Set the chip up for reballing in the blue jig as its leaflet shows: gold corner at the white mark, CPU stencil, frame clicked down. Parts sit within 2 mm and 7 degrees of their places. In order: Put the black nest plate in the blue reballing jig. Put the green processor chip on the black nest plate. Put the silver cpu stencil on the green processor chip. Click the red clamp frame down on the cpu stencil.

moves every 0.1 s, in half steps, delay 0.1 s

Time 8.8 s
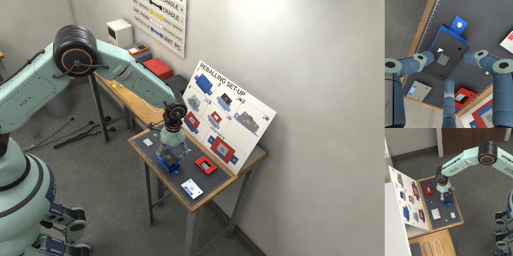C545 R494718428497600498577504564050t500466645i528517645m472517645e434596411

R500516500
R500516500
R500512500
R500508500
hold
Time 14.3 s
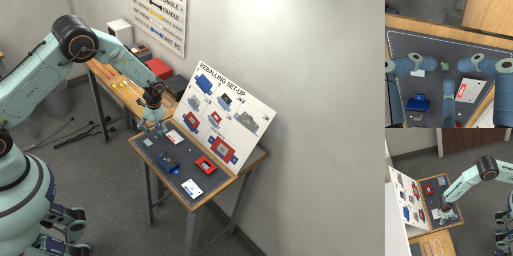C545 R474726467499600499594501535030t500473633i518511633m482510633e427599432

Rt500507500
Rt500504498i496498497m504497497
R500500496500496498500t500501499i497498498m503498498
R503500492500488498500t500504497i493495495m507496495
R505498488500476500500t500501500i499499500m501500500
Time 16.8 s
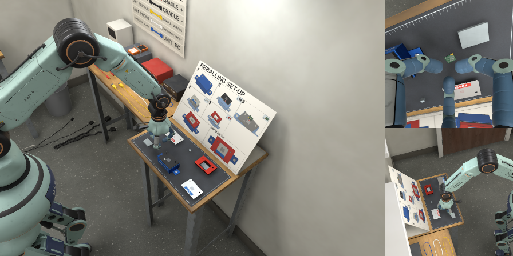C545 R481726449500600500516500599021t500482632i516509632m484509632e431597423

R500510502
R500522500
R500528500
R500526500
R498520500
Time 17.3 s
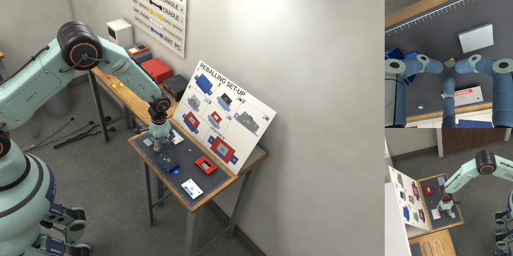C545 R481731449500600499516501599021t500482632i516509632m484509632e432600424

R500512500
R500506500
R500504500
Rt500505500i496498500m504498500
hold
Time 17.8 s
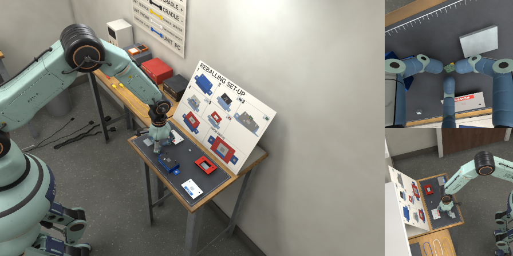C545 R481733449500600500516500599021t500482632i516509632m484509632e433602424

Rt500505500
Rt500504500i496498500m504497500
Rt500500499i499499499m501499499
Rt500500499i498499499
Ri498499498m502499498
hold
Rm502499499
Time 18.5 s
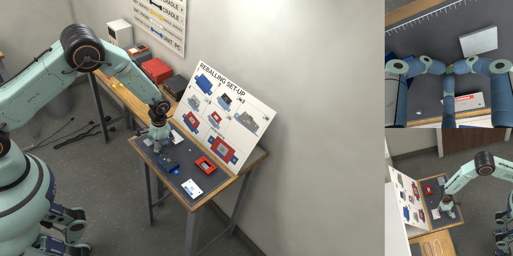C545 R481733450500600500516500599014t500486632i513507632m487508632e433602424

hold
hold
R500494500
R500486500
R500470498500502500500
R503456492500504500500
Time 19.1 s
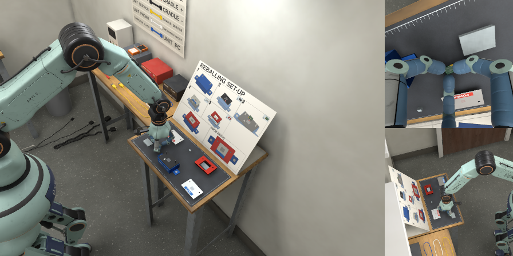C545 R481731449500600500516501599014t500486632i513507632m487508632e433601424

R512448475500508500500
R521450458500512500500
R531466436500516500500
R536486423500516500500
R536498427498512500500
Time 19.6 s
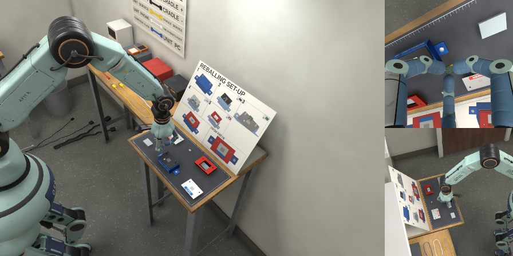C545 R486720438500600500527500596014t500486632i513507632m487508632e430593417

R529502440498510500500
R519506461500508500500
R510508481
R505506490498502500500
hold
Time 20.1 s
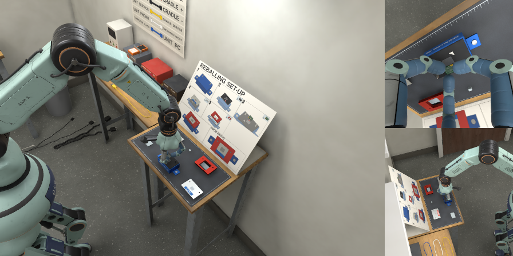C545 R492721426500600500533500594014t500485632i513507632m487508632e433595410

hold
R498504500500500498500
R498510500
R500514500500500498500
R500516500
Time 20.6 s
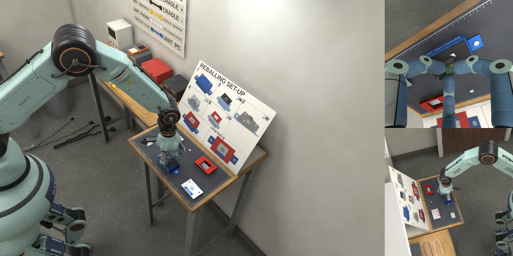C545 R491722426501600499534500594014t500485632i513507632m487508632e434595410

R500514500
R500512500
hold
R500504500i499499499
Ri499500500m501500500
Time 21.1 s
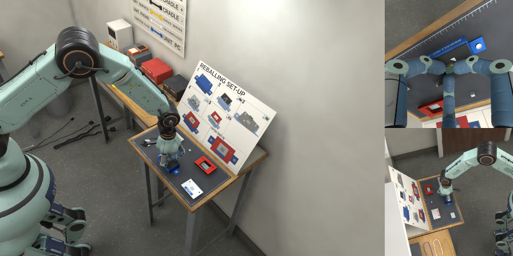C545 R492725426501600499534500594014t500485632i513507632m487508632e435597411

Rt500499500i501501500m499501500
Rt500496500i503502500m497502500
Rm496502500
Rm498501500
hold
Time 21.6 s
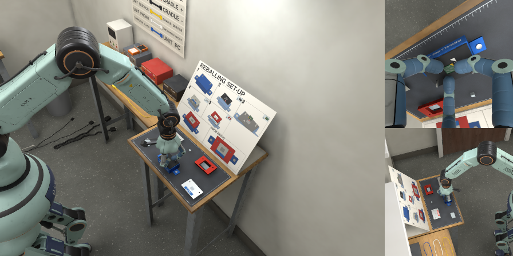C545 R492725426501600499534500594020t500482632i515509632m484509632e435597411

hold
hold
Ri501500500
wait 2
R500496500
R500490500
R500482500t500499500
R500474500m499500500
R500466500
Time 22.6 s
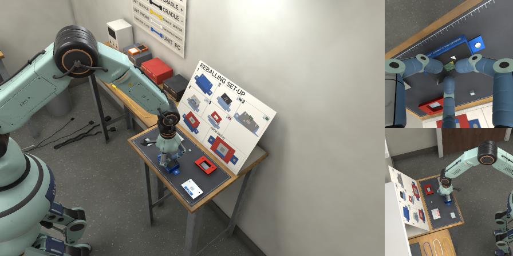C545 R491723426501600499534500594022t500481632i517509632m484509632e434596411

R500464500
R500470500
R500480500
R500490500
hold
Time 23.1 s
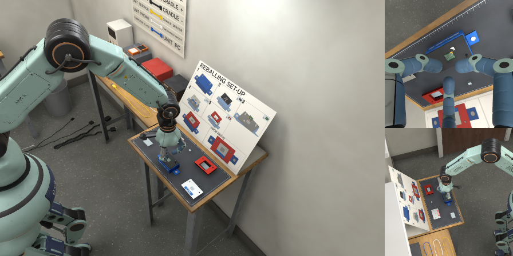C545 R491715426501600499534500594023t500480632i517509632m483509632e431591410

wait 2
Rt500498503i502502503m498501503
Rt500485511i514508511m487508511
Rt500462517i533520517m467519517
Rt500447512i546527512m454527512
Rt500458504i541524503m459524503
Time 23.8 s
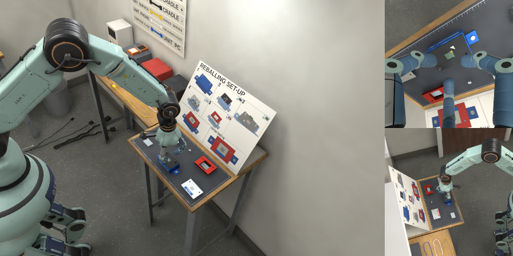C545 R491715426501600499534500594054t500464644i530517644m470517644e431591409

Rt500473497
hold
hold
hold
R507500493500504500500t500512500i490494500m510494500
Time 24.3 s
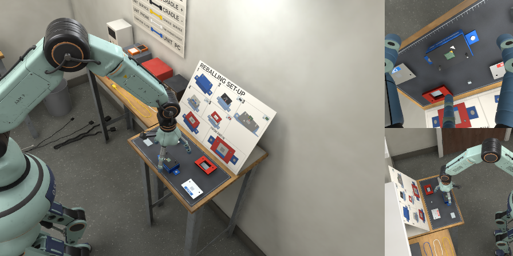C545 R491715426501600499534500594142t500418647i570541647m430541647e431591409

R515500483500508500500t500513500
R531500468502516500500t500511499i491495499
R546500454502524500500t500506499i492495499m508496499
R557502442500532502500t500505499i491495499m508495499
R566502433500538502500t500505500i490494500m509495499
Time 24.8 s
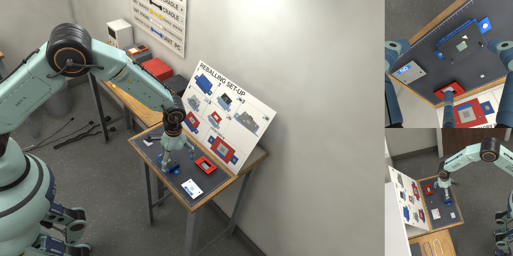C545 R498715419501600500545500589120t500432647i558534647m441534647e434594406

R568506431500540500500t500506500i489494500m509494500
R566510433500538500500t500507500i489494500m510494500
R552520446500532500500t500508500i490494500m511494500
R537526461498526500500t500508500i495497500m504498500
R522526480498516498500t500508500i496498500m504498500
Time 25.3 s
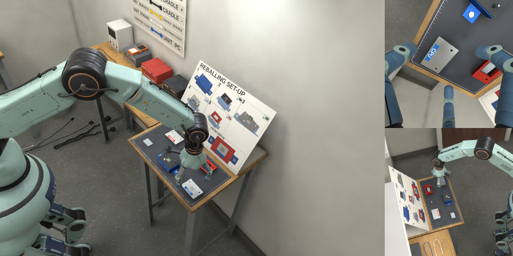C545 R515717402499600500573500569090t500442646i543525646m456525647e443605398

R509520491500510498500t500508500m503498500
R502510498t500499500i499499500m501499500
Rt500507500i488493498m514492498
Rt500505500i499499500m502499500
Rt500511499i490494498m510494498
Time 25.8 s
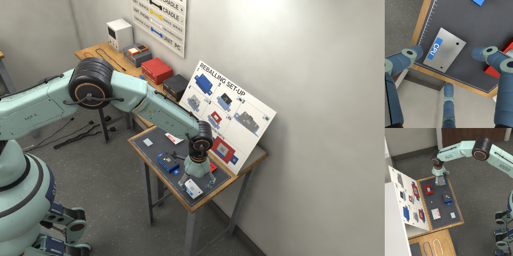C545 R517721399500600500579500562076t500450647i538522646m461522646e446609396

R500502500t500501500i505503501m495503501
R500510500
R500518500
R500522500
R500524500
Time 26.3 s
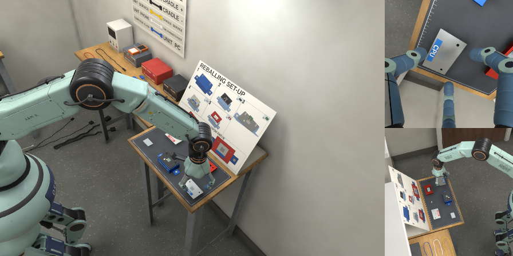C545 R517724399500600500578500562072t500455647i538522646m462522647e446610396

R500518500
R500512500
hold
hold
Rt500506500i495497500m505497500
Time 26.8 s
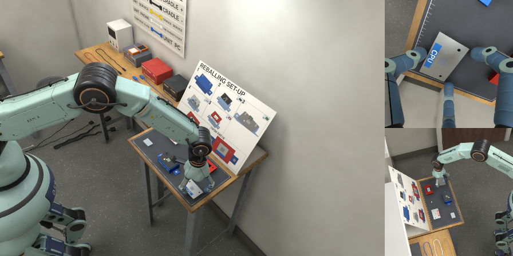C545 R517728399500600500578500562073t500455647i538522647m461522647e448613396

Rt500512500i490494500m511494500
Rt500512500i490494500
Rt500511500i490494500m510494500
Rt500504499i495497499m505497499
Rt500507498i492495497m508495497
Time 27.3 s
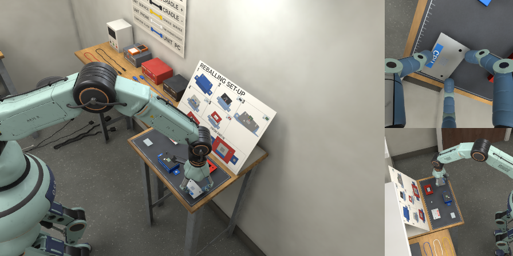C545 R517727399500600500578500562051t500467647i529518647m471517647e448612396

Rt500506498i492495497m508495497
hold
hold
R498496500
R498488502
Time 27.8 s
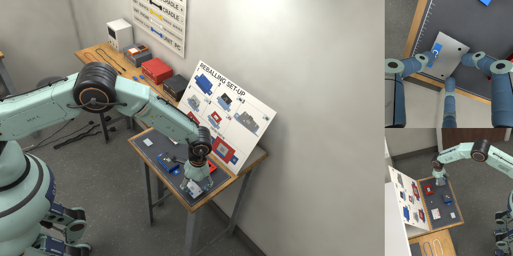C545 R518727399500600500578500562045t500468646i524516645m475517646e448613396

R498474506
R491464511
R478462526
R462470545498498502500
R449480562
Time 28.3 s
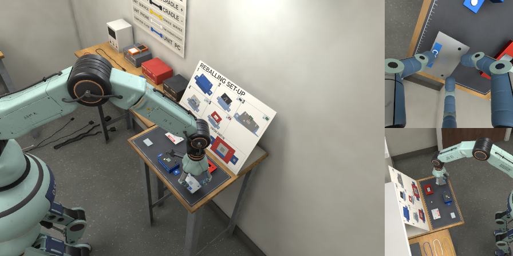C545 R515721402500600500578500562044t500468646i523515645m475517646e444606398

R442490570500498502500
R440494571500498504500
R442498568500498504500
R451500560500498502500
R462500547
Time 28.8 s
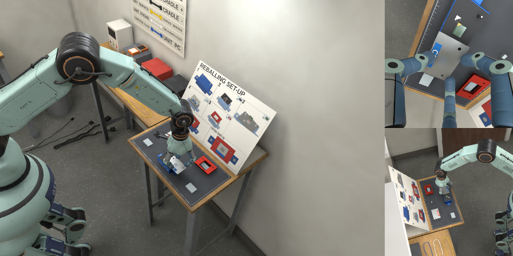C545 R500718420498600498577502564044t500468646i523515645m475517646e437597407

R474500530500498502500
R487500517
R495500510
hold
hold
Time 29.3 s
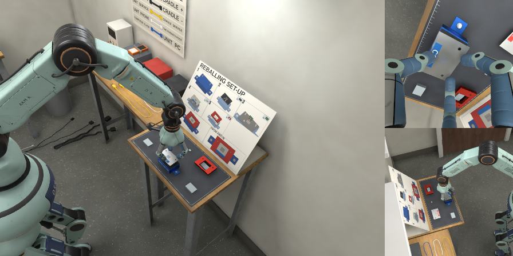C545 R494717428498600498576503565044t500468646i523515645m475517646e434595411

hold
R500502498498506498500
R502504498498510498500
R502504498
R500506498
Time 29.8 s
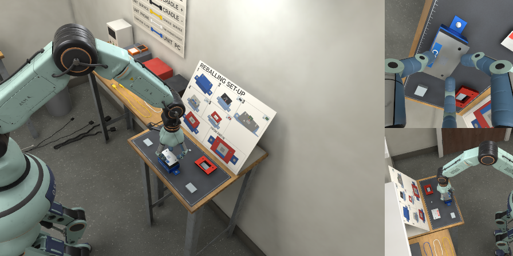C545 R494718428499600497579503561044t500468646i523515645m475517646e434595411

R500508500
R500510500
R500512500
R500512500
R500508500
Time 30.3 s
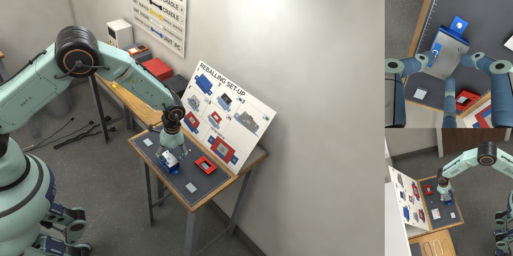C545 R494721428499600497579503561044t500468646i523515645m475517646e435597412

R500506500
hold
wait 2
Rt500504499i501498500m502496499
Rt500498500i506502501m496499500
Rt500495500i510504501m492502500
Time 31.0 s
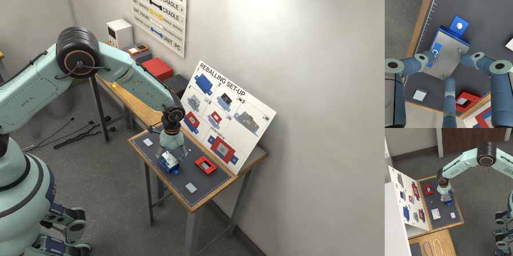C545 R494722428499600497579503561044t500467646i523515645m475517646e435597412

Rt500494500i510504501m491502501
Ri510504501m492503501
Ri504502501m494503501
Ri501501500m494503501
Rt500495500i504503500m491505500
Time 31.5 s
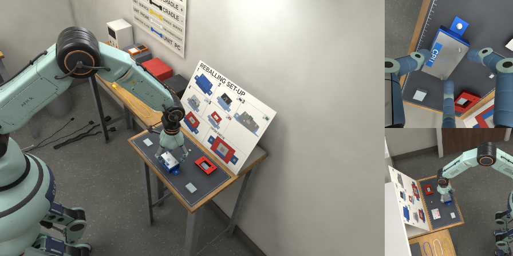C545 R494722428499600497579503561062t500461647i534520647m466519647e435597412

R500496500m496502500
R500488500m499501500
R500478500
R500472500t500499500
R500474500
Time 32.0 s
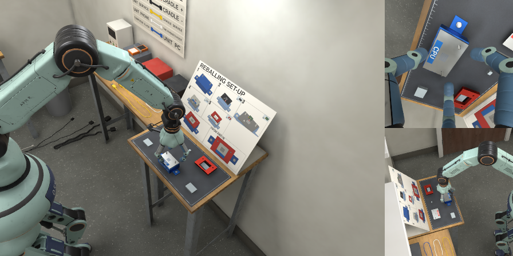C545 R494718428499600497579503561071t500457646i538522646m462522647e434596411

R500480500
R500490500
hold
hold
R510500501t500495500i504502500m496503500
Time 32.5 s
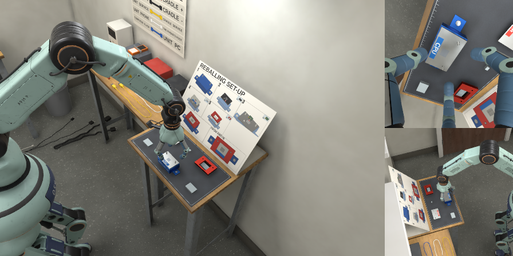C545 R494715428499600497579503561072t500456646i538522646m462522647e433594411

R522500500
R542500497500498500500i504502500m496502500
R562502497500496498500
R580502498502496498500
R592500499502494498500
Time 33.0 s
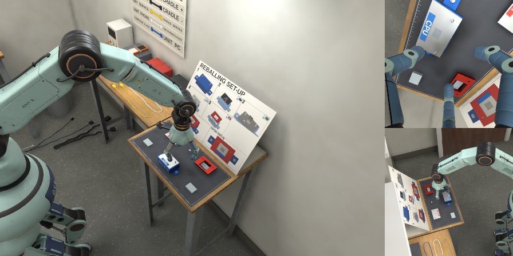C545 R505715427499600498578502563081t500452646i542524646m458524647e437599411

R594504498502494498500
R589508497502496498500
R574514498502496498500
R556520498500496498500
R534522499
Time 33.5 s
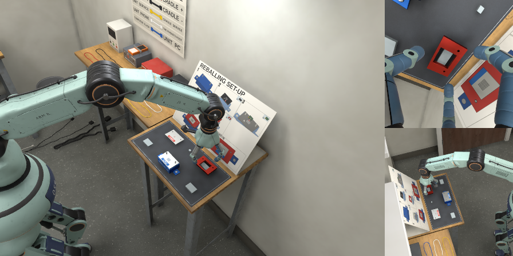C545 R528717426499600499575501566081t500451646i542524646m458524647e449620410

R516518499500498498500
R506510500
hold
hold
hold
R498508500
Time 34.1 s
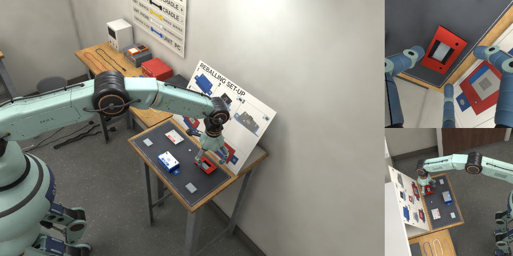C545 R532720426500600499574501567081t500451646i542524646m458524647e451628410

R498516498
R500522498
R502522500
R500516500
R500510500
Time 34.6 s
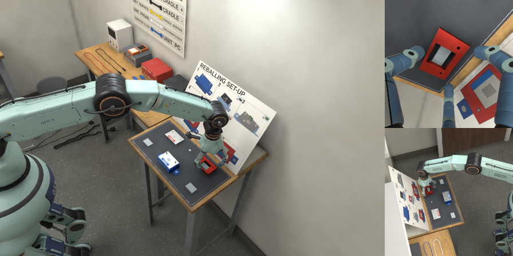C545 R531724426500600499574501567081t500451646i542524646m458524647e452630410

R500504500500502500500
R500502500
hold
Rt500506500i495497500m505497500
Rt500512500i490494500m510494500
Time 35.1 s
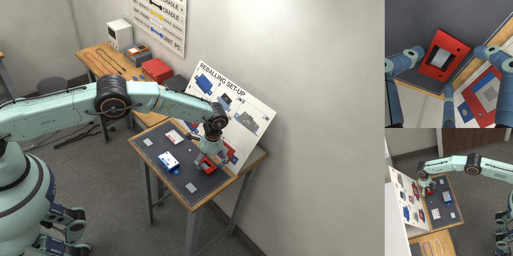C545 R531726426500600499575501566081t500452646i542524646m458524647e452631410

Rt500512500i490494500m510494500
Rt500501500i490494500m511494500
Rt500501499i499499499m502499499
Rt500507498i493496498m506496498
Rt500511498i491495497m508495497
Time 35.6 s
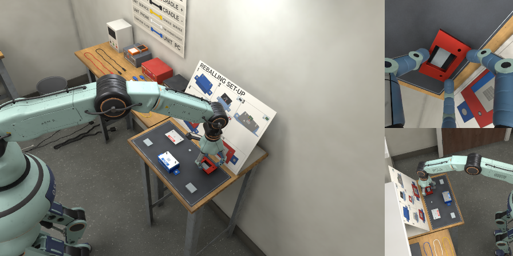C545 R531726426500600499575501566061t500460646i532519646m469519647e452631410

Ri491494498m509494498
Rm507495498
hold
hold
R500496500
R498488500
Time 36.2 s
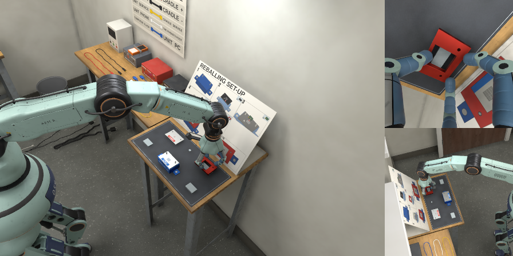C545 R531726426500600499575501566050t500464646i526518645m474518645e452631410

R494472500
R488462501
R466460503
R444468504
R421476504500502502500
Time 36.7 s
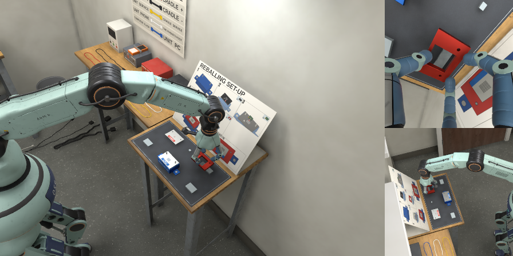C545 R526718427500600499575500566050t500464646i526518645m475517645e449622410

R407486505
R407494505498502502500
R411498505498502504500
R425500504
R440500503
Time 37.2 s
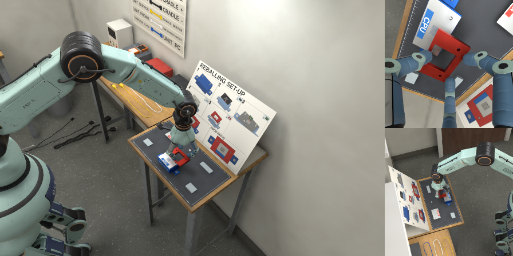C545 R502715428499600498576502565050t500464646i526518645m475517645e437600411

R460500501500502502500
R476500500
R490500501
hold
hold
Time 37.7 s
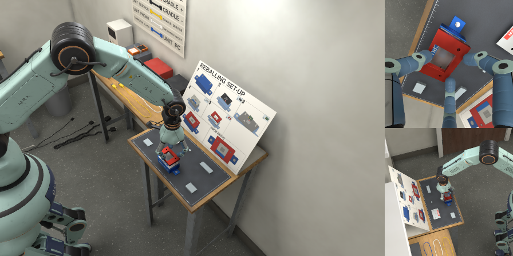C545 R494715429498600498576502564050t500464646i526518645m475517645e433594411

hold
R500500498498500500500
R500502498
R500506500
R500508500
R500508500
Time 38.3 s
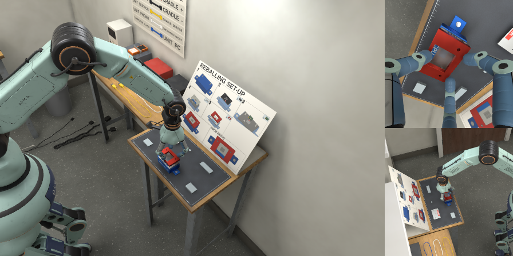C545 R494716428498600497576503564050t500464646i526518645m475517645e433595411

R500510500
R500510500
R500510500
R500508500
R500506500
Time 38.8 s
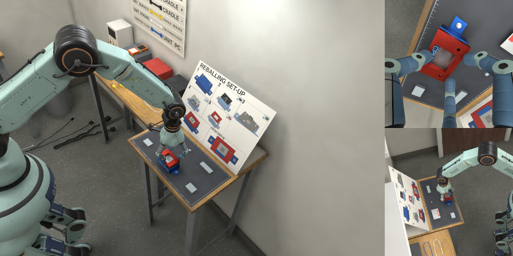C545 R494719428498600497576503564050t500464646i526518645m475517645e434596412

hold
hold
R500506500
R500512500
R500516500
R500520500
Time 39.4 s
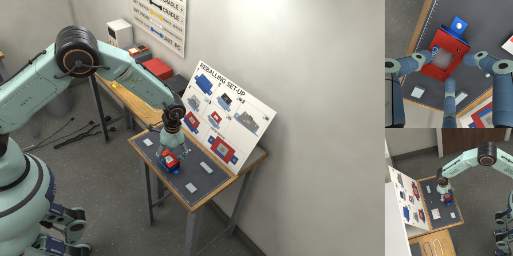C545 R494720428498600497577503564050t500463646i526517645m475517645e435597412

R500524500
R500524500
R500524500
hold
R500516500
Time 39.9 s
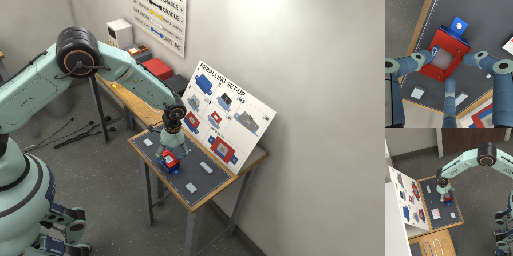C545 R494720428498600497577504564050t500463645i526517645m475517644e435598412

R500508500
R500502500
R500498500
R500496500
R500496500
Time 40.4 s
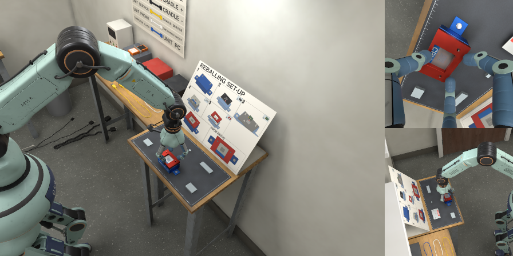C545 R494720428498600497577504564049t500463646i526517645m475517645e435597412

R500496500
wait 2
Rt500506499i499497500m501497500
Rt500501500i504500501m496500501
Rt500495500i510503501m490503501
Rt500493500i512504501m488505501
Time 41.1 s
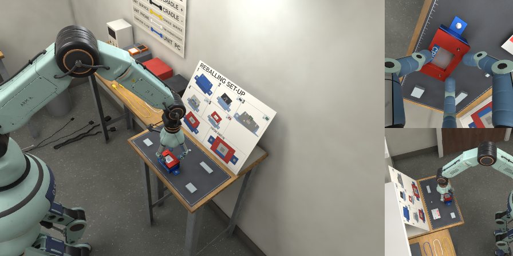C545 R494719428498600498577503564051t500463646i527517646m474517646e435597412

Rm490504501
hold
Rm498501500
hold
R500496500t500490500i509506500m491505500
R500490500m491505500
